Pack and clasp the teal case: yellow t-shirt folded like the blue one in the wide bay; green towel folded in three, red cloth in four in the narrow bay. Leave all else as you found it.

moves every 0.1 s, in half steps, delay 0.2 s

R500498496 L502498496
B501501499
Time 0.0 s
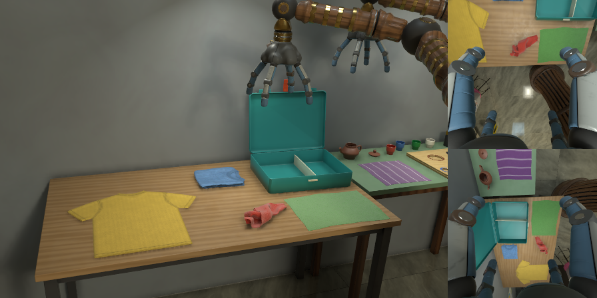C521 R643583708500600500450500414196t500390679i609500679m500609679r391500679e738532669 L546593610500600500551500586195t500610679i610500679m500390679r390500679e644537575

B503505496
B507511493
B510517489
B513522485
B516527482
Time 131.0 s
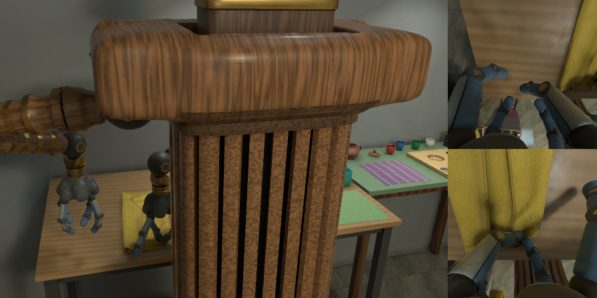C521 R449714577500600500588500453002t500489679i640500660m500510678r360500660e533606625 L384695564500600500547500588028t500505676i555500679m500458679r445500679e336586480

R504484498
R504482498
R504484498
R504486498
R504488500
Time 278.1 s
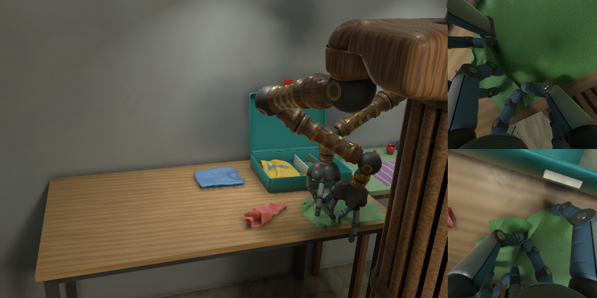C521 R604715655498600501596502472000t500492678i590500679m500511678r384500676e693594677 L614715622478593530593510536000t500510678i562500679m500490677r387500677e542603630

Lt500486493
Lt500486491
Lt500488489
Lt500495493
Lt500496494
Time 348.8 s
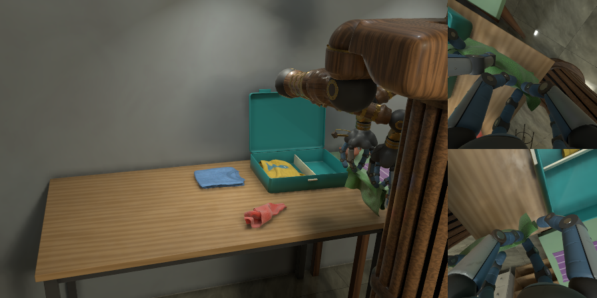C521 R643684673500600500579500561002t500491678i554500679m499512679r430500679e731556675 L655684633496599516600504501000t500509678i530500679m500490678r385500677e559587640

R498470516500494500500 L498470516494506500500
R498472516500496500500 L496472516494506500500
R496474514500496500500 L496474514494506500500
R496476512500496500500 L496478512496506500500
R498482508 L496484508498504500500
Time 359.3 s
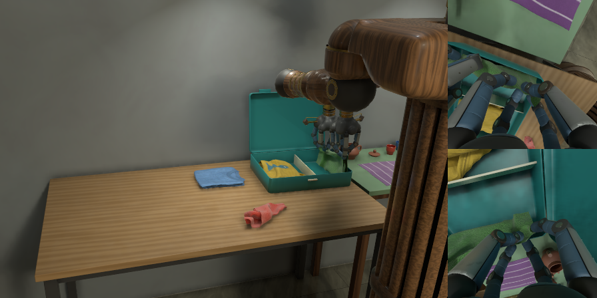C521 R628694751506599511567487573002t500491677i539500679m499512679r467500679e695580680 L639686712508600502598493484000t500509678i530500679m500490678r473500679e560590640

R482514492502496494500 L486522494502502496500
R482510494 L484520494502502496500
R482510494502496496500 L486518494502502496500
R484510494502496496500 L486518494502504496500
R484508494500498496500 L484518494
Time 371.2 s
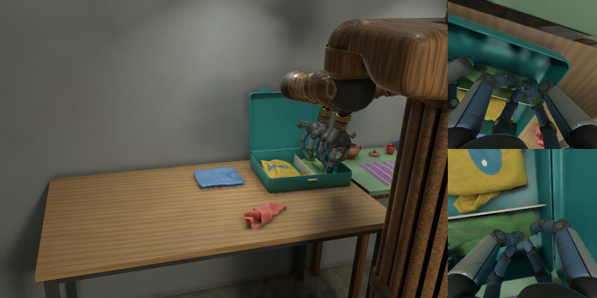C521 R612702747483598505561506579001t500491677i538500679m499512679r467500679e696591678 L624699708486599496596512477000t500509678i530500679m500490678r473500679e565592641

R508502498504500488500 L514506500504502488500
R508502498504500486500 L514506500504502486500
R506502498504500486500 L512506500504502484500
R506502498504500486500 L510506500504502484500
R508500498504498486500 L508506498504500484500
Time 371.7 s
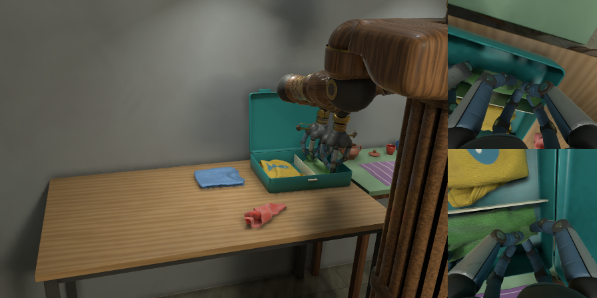C521 R614704747493599508561498579001t500491677i538500679m499512679r467500679e691589678 L628701709497600499597503476000t500509678i530500679m500490678r473500679e561594639

R508500498504498486500 L508506498504500486500
R506502498504498488500 L508506498504502486500
R506502498504498488500 L508506498506504484500e478526487
R506502498502498486500 L506506500506504484500e478528485
R504502498502498486500 L504504498504502486500
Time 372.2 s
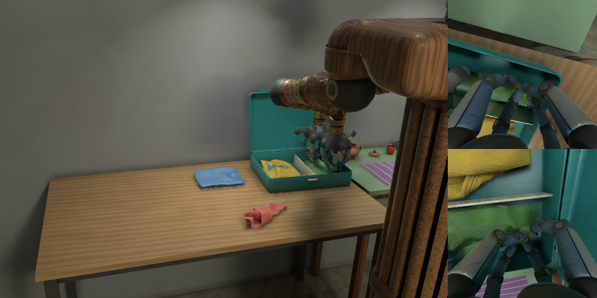C521 R617705748506599512558486580001t500491677i538500679m499512679r467500679e685588677 L632703710512599504596489473000t500509678i530500679m500490678r473500679e554599636

R504502498504498486500 L502504498504502488500
R504500498504500490500 L502504498502502490500
R502498498502500494500 L500502498502502492500
L500498498
R500498496
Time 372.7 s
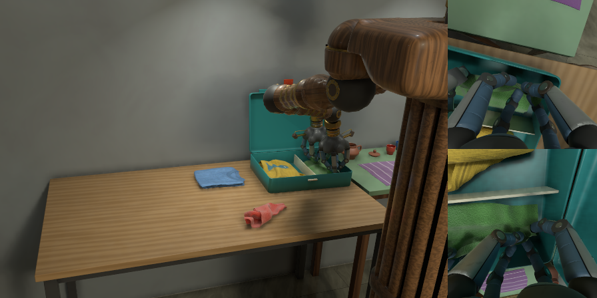C521 R618706748515598514556480580001t500491677i538500679m499512679r467500679e679589676 L633704710521598506594482471000t500509678i530500679m500490678r473500679e549603633

hold
hold
Lt500508501m500493501
hold
Lm500493501
Lm500493501
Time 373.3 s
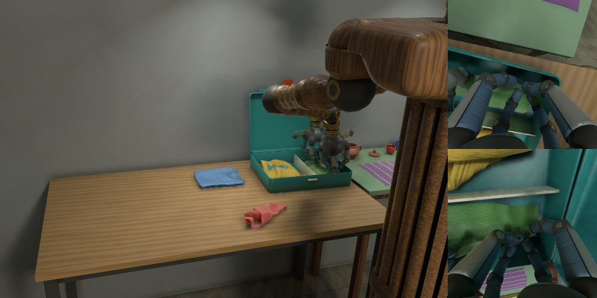C521 R618706748515598514556479580001t500491677i538500679m499512679r467500679e679589676 L633704710522597507594481471009t500515679i530500679m500486678r473500679e549603633

Lm500493500
Lm500493500
Lm500493500
Lm500493500
Lm500492500
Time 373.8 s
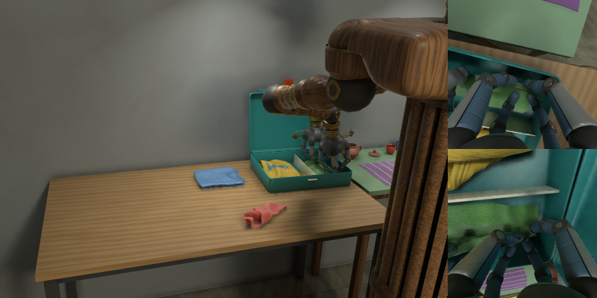C521 R618706748515598514556479580001t500491677i538500679m499512679r467500679e679589676 L633704710522597507594481471021t500517679i530500679m500476678r473500679e549603633

Lm500491501
hold
hold
Rt500493500m501506501
Rt500491500
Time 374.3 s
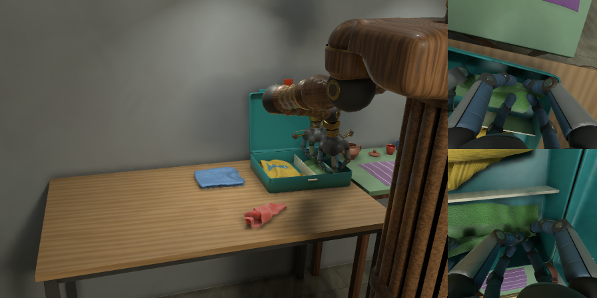C521 R618706748515598514556479580001t500491677i538500679m499512679r467500679e679589676 L633704710522597507594481471032t500517679i530500679m500466679r473500679e549603633

Rt500490499m501505500
Rt500490499
Rt500487501
Rt500485503
hold
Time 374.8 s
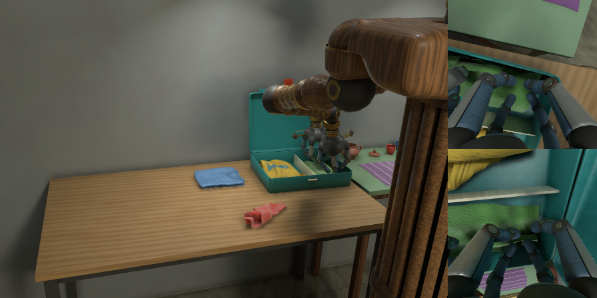C521 R618706748515598514556479580024t500474677i538500679m500517679r467500679e679589676 L633704710522597507594481471032t500517679i530500679m500466679r473500679e549603633

Rt500494501
hold
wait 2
R502490496 L502492498
R504482496 L504484498500498500500
R504474498 L504474498
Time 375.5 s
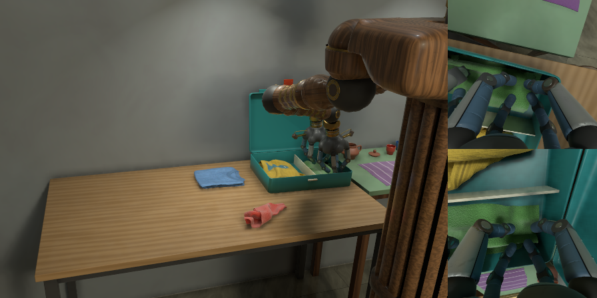C521 R618706748515598514556479580033t500465679i538500679m500517679r467500679e679588676 L633704710522597507594481471032t500517679i530500679m500466679r473500679e549603633

R504470498 L502468498500498502500
R502468498500500502500 L500466498
R502466498 L502468496498498502500
R500466496498502504500 L498468496498496504500
R498466498496502506500 L496468494498496506500
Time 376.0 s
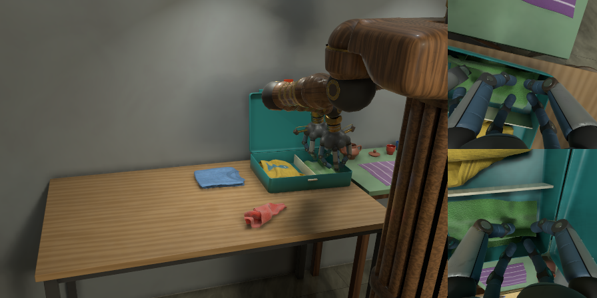C521 R620698748514598515556480580033t500465679i538500679m500517679r467500679e683582678 L633697710520598507595482473032t500517679i530500679m500466679r473500679e548598634

R498464498496504506500 L492470490496496508500
R496466496496504506500 L490470488496494508500
R492468496498504506500 L486470488498494508500
R490468496498504506500 L484472488498496506500
R492472494498502506500 L484478488498496506500
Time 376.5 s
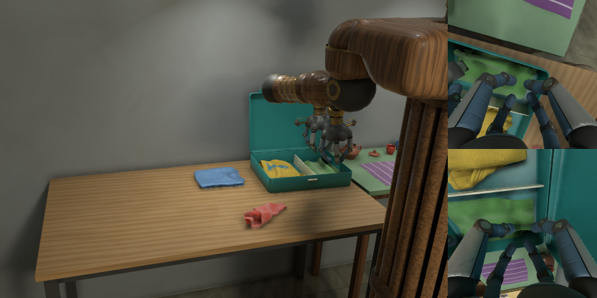C521 R619690748510599511559485579033t500465679i538500679m500517679r467500679e687578679 L632689708514599505597487478032t500517679i530500679m500466679r473500679e548591636

R494480496498502504500 L488484490498498504500
L494490494
hold
hold
hold
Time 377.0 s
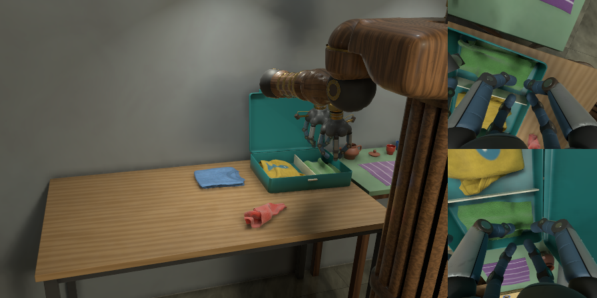C521 R617685748506599509561489578033t500465679i538500679m500517679r467500679e689576679 L629685706510599504598490480032t500517679i530500679m500466679r473500679e546589636

R500490490500502500500 L494492490500496502500
R500482486498504502500 L488486482498494502500
R500476482498504502500 L483480478498492502500
R501472480498504502500 L483476472498490502500
R503466476496506502500 L477472467498488504500
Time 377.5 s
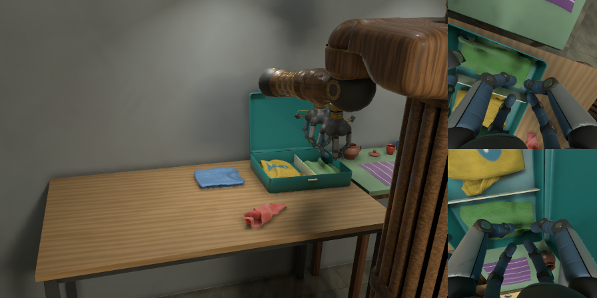C521 R617683746506599508563490577033t500465679i538500679m500517679r467500679e691574680 L627683704509600503598491483032t500517679i530500679m500466679r473500679e543587635

R503462474496508504500 L473470465498486504500
R501460470496508504500 L471466461498486504500
R503458468494510504500 L469466457498484506500
R501462462494512504500 L463466453496480506500e466488485
R501466462494512504500 L459472451496478506500
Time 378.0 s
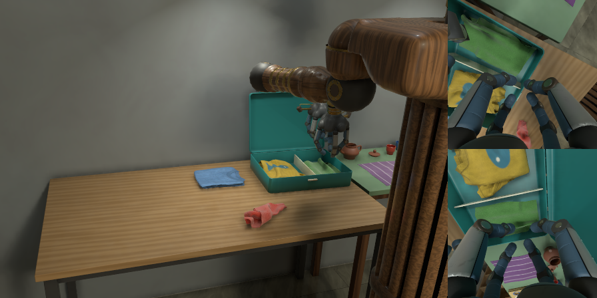C521 R618673739503600505568494573033t500465679i538500679m500517679r467500679e698566680 L620675695505600503600495496032t500517679i530500679m500466679r473500679e534580632

R499478458494514504500 L455482451496478506500
R497488456494516504500e512490498 L453490451496476502500
R497494454496518504500 L451496451496472498500
R495496454498520502500 L451500451496470496500
R493500452498520502500 L451500451498470496500
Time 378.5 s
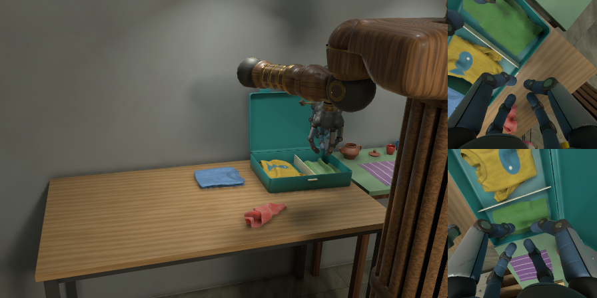C521 R618667728500600500578500563033t500465679i538500679m500517679r467500679e705560680 L608670682502600501598498518032t500517679i530500679m500466679r473500679e520577624

R491498452498520502500 L449500453498472496500
R491498452498522502500 L449500453498472496500
R491498452498522502500 L451500453498472496500
R489498452498520502500 L451500455498470496500
R487498452498520502500 L451500455498470496500
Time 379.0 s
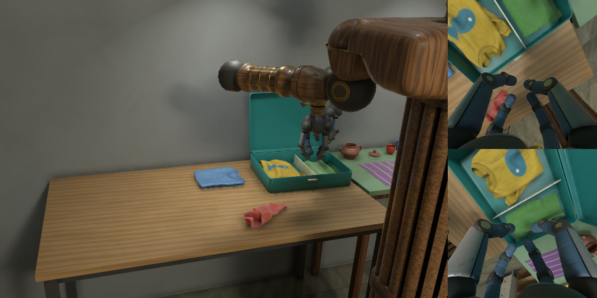C521 R616667715498600499589502546033t500465679i538500679m500517679r467500679e708557679 L595670669506600501589494545032t500517679i530500679m500466679r473500679e504579610

R487500452498520502500 L451502455498472496500
R487500452498520502500 L449502457498472496500
R487498450498522502500 L449502457498470496500
R485498450498522502500 L451502457498470496500e460518435
R485498452498520502500 L451502459498472496500
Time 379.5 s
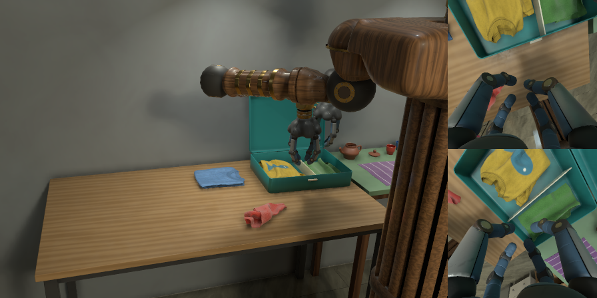C521 R612667702496600499596504527033t500465679i538500679m500517679r467500679e708554679 L581671657510599502572491569032t500517679i530500679m500466679r473500679e491580593

R485498454498520502500 L451502461498472496500
R483498454498520502500 L451502461498472496500
R483500452496520502500 L451502463498470496500
R485498454498520502500 L453502463498470496500
R485498456498520502500 L453502465498472496500
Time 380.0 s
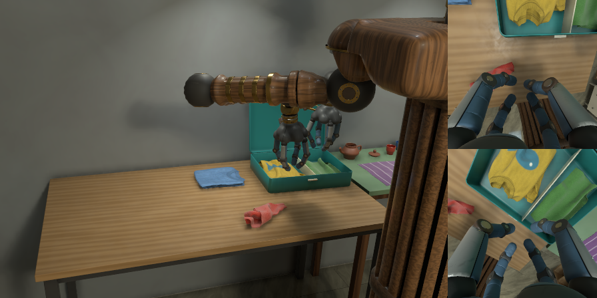C521 R607667689494600498600506507033t500465679i538500679m500517679r467500679e706553679 L567672646513599505550489586032t500517679i530500679m500466679r473500679e481583572

R485498458498522502500 L453502465500472496500
R485500458498522502500 L453502467500470496500
R485500458496520502500 L453504467498472492500
R487500460496520504500 L451506469496474488500
R487504460496520506500 L451510469496476486500
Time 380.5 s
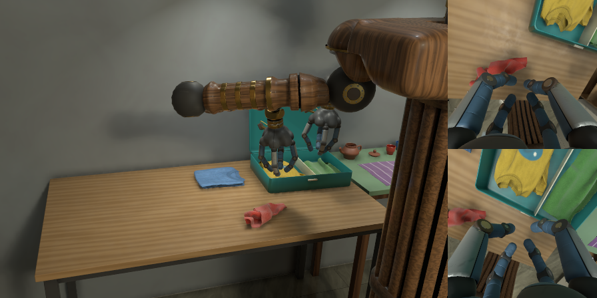C521 R603668677492600498599508486033t500465679i538500679m500517679r467500679e702551679 L554673636517598508523488597032t500517679i530500679m500466679r473500679e475585550

R485508462496520506500 L453514469496476484500
R485512460494518504500 L453518471496476484500
R485514462494518504500e484512502 L451522471496476484500e506530422
R485518464494520506500 L453526471496476484500e510536424
R483518462496520506500 L453528471496476484500
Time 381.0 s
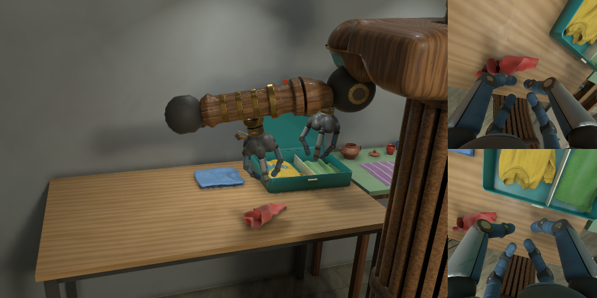C521 R598670666487599495594510467033t500465679i538500679m500517679r467500679e699553679 L540677628529595511498490599032t500517679i530500679m500466679r473500679e475591526

R485520464496520504500 L453530473496476484500
R485522464494520504500 L453532473496476484500
R483524466494518506500 L457534473498478484500
R485524468496518506500 L459532475498478486500
R487522470498516504500 L463530479496480488500
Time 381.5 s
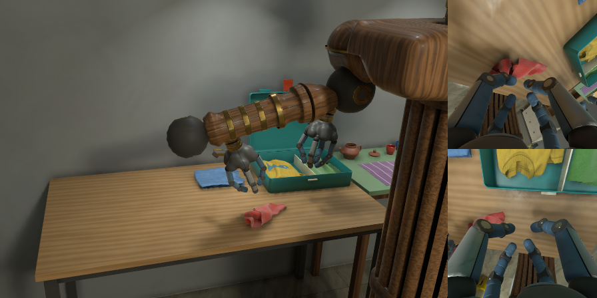C521 R593676656482598493585512449033t500465679i538500679m500517679r467500679e695559680 L527685620541590516473495596032t500517679i530500679m500466679r473500679e480600507

R489520474498514504500 L466528481496482488500
R489518478496514504500 L468526483498484490500
R489516478496512504500 L472522485498486492500
R490514482498510502500 L476518487498486492500
R492510484498508502500 L480516489498488494500
